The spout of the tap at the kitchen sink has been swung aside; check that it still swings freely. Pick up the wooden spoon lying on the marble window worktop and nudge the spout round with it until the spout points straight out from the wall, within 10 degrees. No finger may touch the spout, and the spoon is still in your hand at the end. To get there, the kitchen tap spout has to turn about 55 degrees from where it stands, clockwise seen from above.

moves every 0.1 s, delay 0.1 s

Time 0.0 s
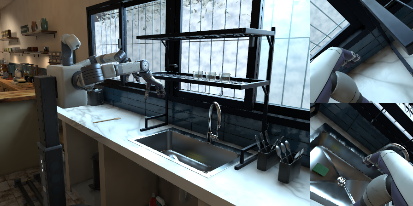C511 R500566621500600500576500565096t515488623i521606624m504606625r487607622l472604602e426525545 L460555734500600500424500435096t515512623i521394624m504394625r487393622l472396602e377518772

hold
Lm500502500
Li498500500m500519499r500511501l500502501
Li496500500m500544485r500542494l502524507
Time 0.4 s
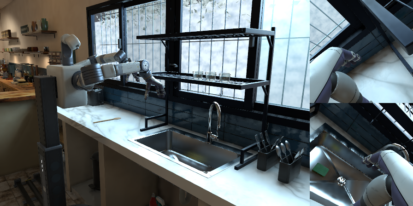C511 R500566621500600500576500565096t515488623i521606624m504606625r487607622l472604602e426525545 L460555734500600500424500435096t515512623i521394624m504395625r487393622l472396602e377518772

Li495500500m501556462r502564467l506554496
Li496500500m502543456r503553448l507562468
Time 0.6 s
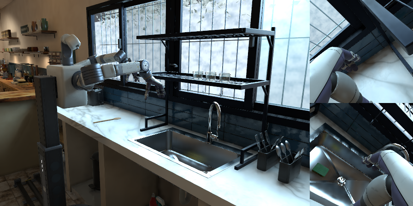C511 R500566621500600500576500565096t515488623i521606624m504606625r487607622l472604602e426525545 L460555734500600500424500435087t515512623i518395624m504426618r487420621l473409608e377518772

Lm502519467r502525453l504539454
Ll501513464
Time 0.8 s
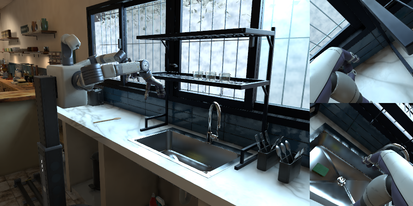C511 R500566621500600500576500565096t515488623i521606624m504606625r487607622l472604602e426525545 L460555734500600500424500435072t515512623i516395624m505455586r490460582l478458588e377518772

Lm501501493r500500492l501500485
Lt500499501i500502501m500500496r500500497l501500494
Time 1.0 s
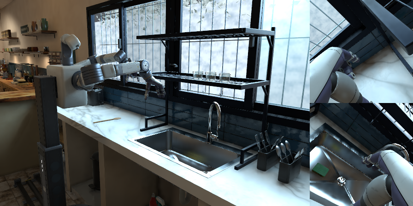C511 R500566621500600500576500565096t515488623i521606624m504606625r487607622l472604602e426525545 L460555734500600500424500435072t515512623i515395624m506456578r490460569l478461564e377518772

R498500498 L498502502500501500500t500488502i500516500l501500496
R495500496 L495505504500504500500
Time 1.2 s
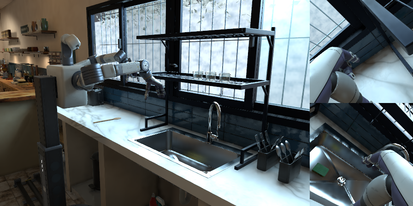C511 R500566621500600500576500565096t515488623i521606624m504606625r487607622l472604602e426525545 L460555734500600500424500435071t515512623i515396624m506456575r490460567l479461562e377518772

R490500491 L488512509500508500500t500486501
R484500488 L480519515500513500500t500492500i500511486
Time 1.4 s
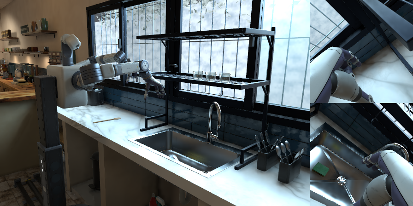C511 R499566620500600500576500565096t515488623i521606624m504606625r487607622l472604602e424525545 L459556735500600500422500438055t515503625i515410624m506456575r490460566l479461560e376518773

R483499487 L474525520500516500500i501512484
R486499490 L471527523500518500500t500499497i501510485
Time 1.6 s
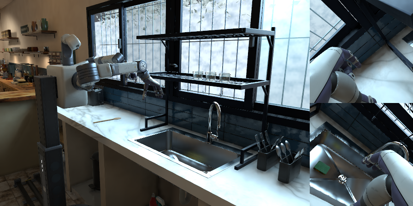C511 R496566617500600500576500565096t515488623i521606624m504606625r487607622l472604602e420524543 L455560739500600500416500446044t515496626i515417618m506456575r490460566l479461560e371521777

R492500494 L471528523500519500500t500495493i501509494
L472528523500520500500t500490485i500503498e453521523
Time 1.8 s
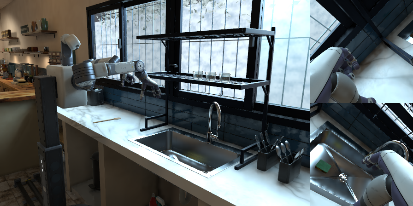C511 R493566615500600500576500565096t515488623i521606624m504606625r487607622l472604602e416523542 L448566743500600500410500457041t515496624i516423608m506456575r490460566l479461560e363526783

L473529522500520500500t500489484i500505500
L472529522499519500500t500490488
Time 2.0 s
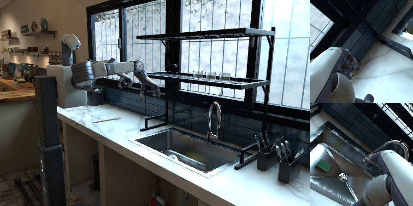C511 R493566615500600500576500565096t515488623i521606624m504606625r487607622l472604602e415523542 L443572748500600501405500470032t516488615i517427608m506456575r490460566l479461560e354531788

L472529522499519500500t501491494
L471528524500520500500t500498500i501504499m500500499r500500499l500500499
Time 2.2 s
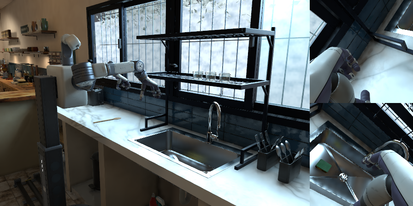C511 R493566615500600500576500565096t515488623i521606624m504606625r487607622l472604602e415523542 L438577752500600500402500482025t516483608i517429608m506456575r490460566l479461560e345535791

L471528523500520500500t501491498i502511496m500500497r500500497l500500498
L471529523500519500500t501498499i500499500m500501500r500499500l501500500
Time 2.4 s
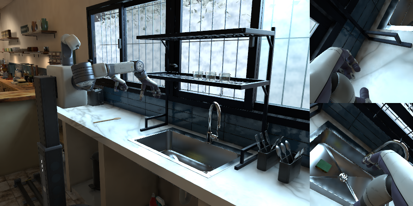C511 R493566615500600500576500565096t515488623i521606624m504606625r487607622l472604602e415523542 L432583757500600500400500496021t516480607i517431607m506456574r490460566l479461559e336540793

L471529523500519500500t501497498i500502500m500501500r500499500
L472529523500520500500t500501500i499494502m500500501r500500502l500500501
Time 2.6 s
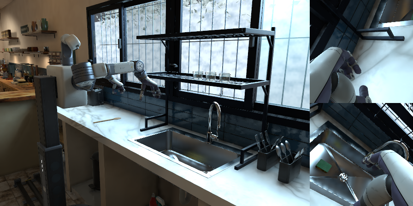C511 R493566615500600500576500565096t515488623i521606624m504606625r487607622l472604602e415523542 L426589761500600500400500509016t517476606i518434606m506457573r490460565l479461559e327543794

L472529523500520501500r500500501
L471529523500520501500e473509496
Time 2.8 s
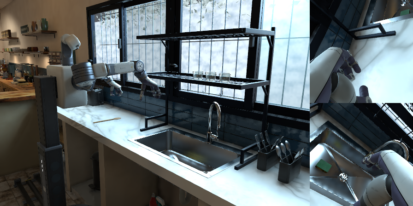C511 R493566615500600500576500565096t515488623i521606624m504606625r487607622l472604602e415523542 L421595766500600500403500523017t517476606i517432607m506457574r490460566l479461560e319546794

Re500500500 L471529523500520500500e475507496
L471529523500520500500
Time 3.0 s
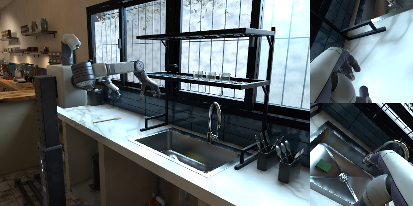C511 R493566615500600500576500565096t515488623i521606624m504606625r487607622l472604602e415523542 L415600771500600500407500535018t517477606i517430607m506456574r490460566l478461560e314548793

L471529522501520500500
L472528523501520500500
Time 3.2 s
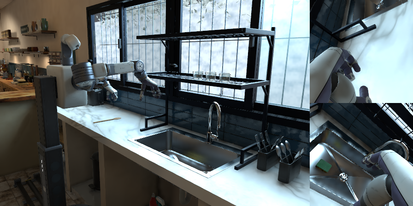C511 R493566615500600500576500565096t515488623i521606624m504606625r487607622l472604602e415523542 L409606775500600499412500548019t517477606i517430607m506456574r490460566l478461560e309550792

L472529523500520500500
L472530523500520500500
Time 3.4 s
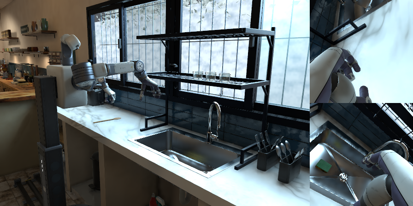C511 R493566615500600500576500565096t515488623i521606624m504606625r487607622l472604602e415523542 L404612780500600500419500559019t517477606i517430607m506456574r490460566l478461560e306552792

L472528522500520500500
L474526521501518500500
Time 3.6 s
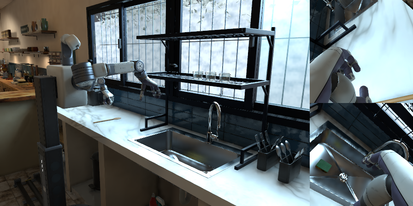C511 R493566615500600500576500565096t515488623i521606624m504606625r487607622l472604602e415523542 L398618784500600500428500569019t517477606i517430607m506456574r490460566l478461560e305554791

L479521517500515500500
L485515511500510500500
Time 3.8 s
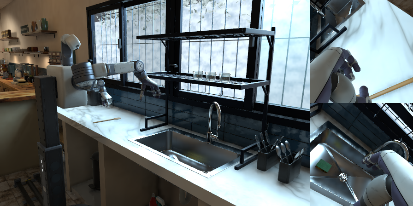C511 R493566615500600500576500565096t515488623i521606624m504606625r487607622l472604602e415523542 L393622789500600500437500578019t517477606i517430607m506456574r490460566l478461560e304556791

L493508506500506500500
L497503502
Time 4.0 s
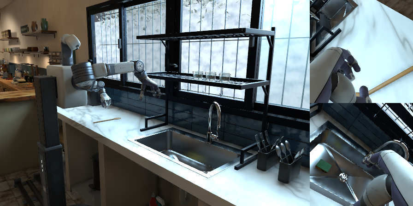C511 R493566615500600500576500565096t515488623i521606624m504606625r487607622l472604602e415523542 L390625790501600499442501581019t517477606i517430607m506456574r490460566l478461560e304557790

hold
hold
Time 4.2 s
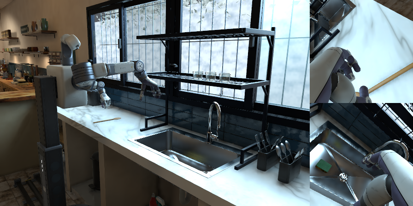C511 R493566615500600500576500565096t515488623i521606624m504606625r487607622l472604602e415523542 L390625791500600500443501582019t517477606i517430607m506456574r490460566l478461560e304557790

hold
L504505502
L508512504e510501502
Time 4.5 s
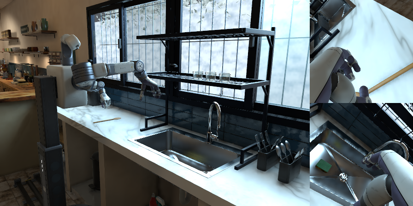C511 R493566615500600500576500565096t515488623i521606624m504606625r487607622l472604602e415523542 L390625791500600500443500582019t517477606i517430607m506456574r490460566l478461560e304557790

L516523506501499501500
L522531508501498501500
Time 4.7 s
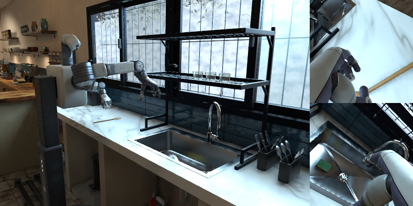C511 R493566615500600500576500565096t515488623i521606624m504606625r487607622l472604602e415523542 L392628792500600500443501582019t517477606i517430607m506456574r490460566l478461560e306558791

L525539509
L523540509500498500500
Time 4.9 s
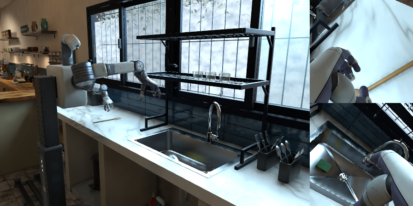C511 R493566615500600500576500565096t515488623i521606624m504606625r487607622l472604602e415523542 L397635793499600500441499581019t517477606i517430607m506456574r490460566l478461560e311560791

L516538506
L508533503
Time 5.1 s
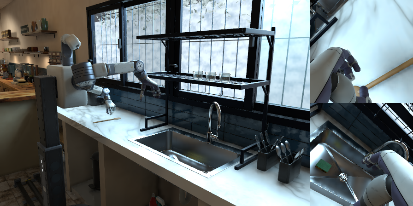C511 R493566615500600500576500565096t515488623i521606624m504606625r487607622l472604602e415523542 L401643795499600500441500580019t517477606i517430607m506456574r490460566l478461560e318565791

L503524501
L500515500
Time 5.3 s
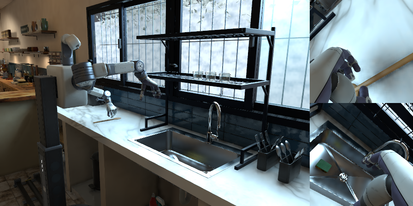C511 R493566615500600500576500565096t515488623i521606624m504606625r487607622l472604602e415523542 L403650795499600500440500580019t517477606i517430607m506456574r490460566l478461560e322569790

L500507500
hold
